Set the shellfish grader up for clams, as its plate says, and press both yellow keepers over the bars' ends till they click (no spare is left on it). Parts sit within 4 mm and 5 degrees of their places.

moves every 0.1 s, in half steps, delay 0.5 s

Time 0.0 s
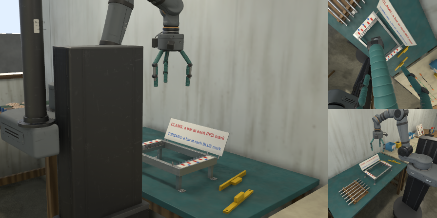C512 R513552626500600500573500568128e473462584

hold
B504500500
B513500500
B526500500
B539500500
B550500500
B557500500
B562500500
B564500500
B562500500
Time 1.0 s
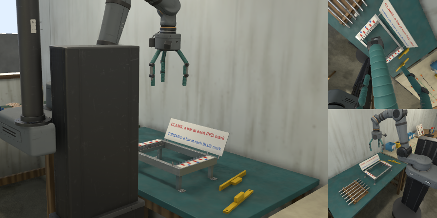C512 R509551630500600500573500568128e470462588

B558500500
B551500500
B541500500
B530500500
B517500500
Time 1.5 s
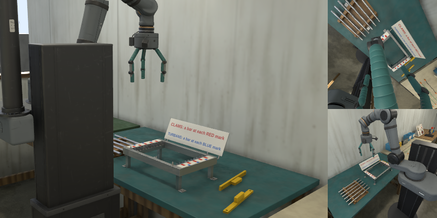C512 R486552655500600500573500568128e449462611

hold
hold
hold
hold
hold
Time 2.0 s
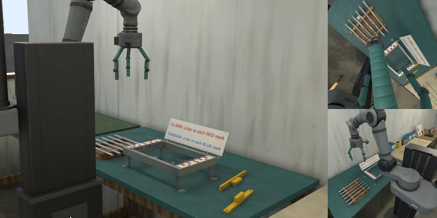C512 R470552672501600499573500568128e432462630

hold
hold
hold
hold
hold
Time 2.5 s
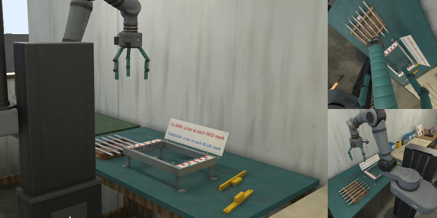C512 R471552672500600500573500568128e431462630

R489516502500500500460
R478536505500500500460
R465560510500500500460
R454576513500500500460
R448584514500500500460
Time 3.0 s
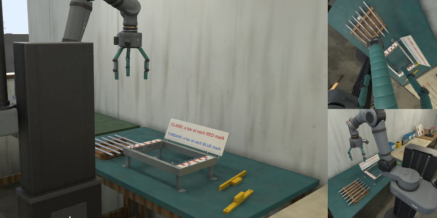C512 R470552672500600500573500568128e431462630

R446586513500500500460
R446588513500500500460
R445588514501500498460
R447588515501500498460
R445586514500500500466
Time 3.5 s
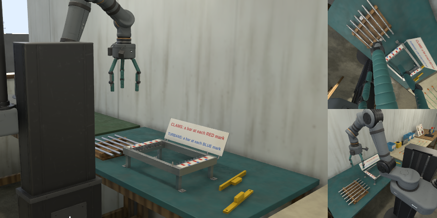C512 R461568675500600499573500568099e428463636

R448586514
R450586515
R450588515
R454586513
R465580510
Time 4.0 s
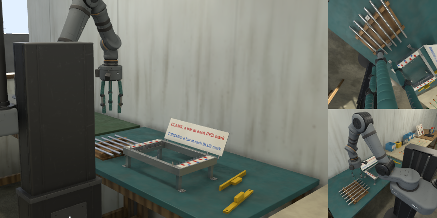C512 R447590678500600499573500568058e428467648

R478572507501500498500e494562549
R488562504e490556529
R492550502e489548510
R499530502
R502512501
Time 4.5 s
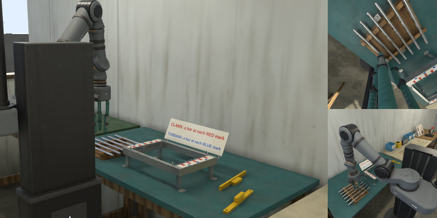C512 R434614682500600499573501568038e427481668

hold
hold
hold
R500516500502498501500
R501532498
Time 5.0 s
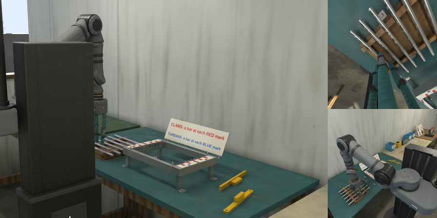C512 R431628682500600499573500568038e426495675

R501536498
R500532500
R499518502
hold
hold
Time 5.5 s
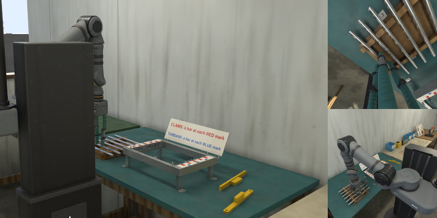C512 R431630682500600500573500569037e426497675

R500500500500500500472
R500500500
hold
hold
hold
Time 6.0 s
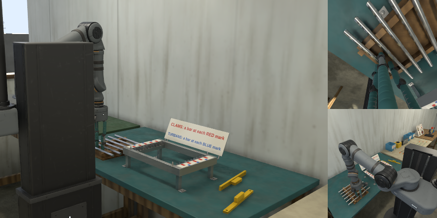C512 R431636682500600500573500569037e426503675

hold
hold
hold
hold
hold
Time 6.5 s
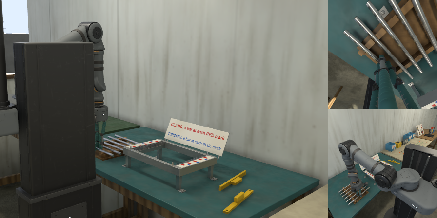C512 R431636682500600500573500569020e426503675

R500480500
R500460500
R502452497
R504454493
R506454494
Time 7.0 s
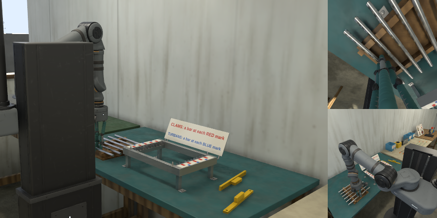C512 R431636682500600500573500569019e426503675

R506454494
R516456482
R532454466
R546456451
R563472441
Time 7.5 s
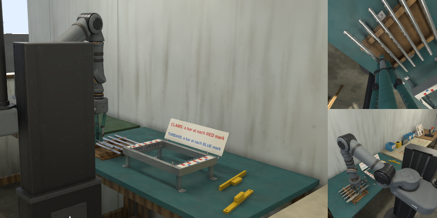C512 R432625682500600500573500569019e426494674

R574488431
R578494429
R580494433
R578494432
R580492433
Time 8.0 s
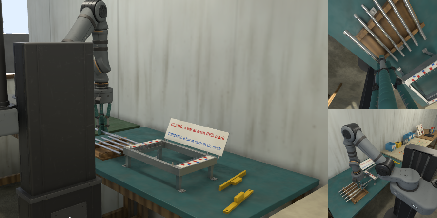C512 R442612673501600500573499569019e436480663

R581492431498500499500
R581492431
R581492431
R580492433e550500430
R582492434e535504428
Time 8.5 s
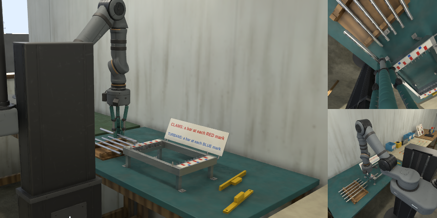C512 R461612655500600500573500569019e453479651

R583488432e528502425
R584486431e529502433
R572500435e528514449
R559514450e527522465
R540526469
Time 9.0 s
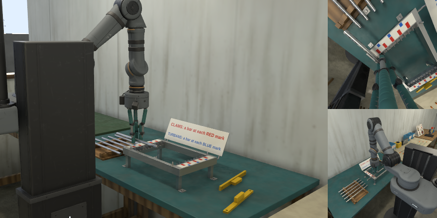C512 R484611634500600499573501569019e472479629

R520534484
R506532494
R500518500
hold
hold
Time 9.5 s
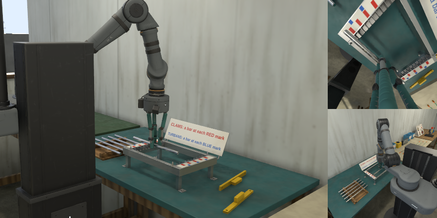C512 R501612620500600500573500569019e479482616

hold
R498510499500502500500
R498522496
R499526497
R500522500
